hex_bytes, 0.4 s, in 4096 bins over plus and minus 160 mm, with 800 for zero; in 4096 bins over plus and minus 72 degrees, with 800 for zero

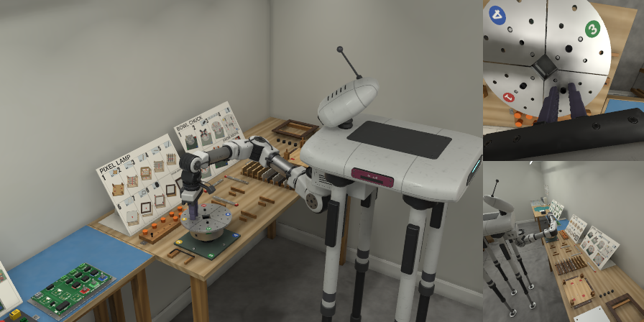R -204 1077 1703, 0 100 0, -26 0 -97, 17. Base. Camera 2063, -1 45 89, 100 2 0

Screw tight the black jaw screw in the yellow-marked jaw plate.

7FF7FD8018017FE817FEE800800800
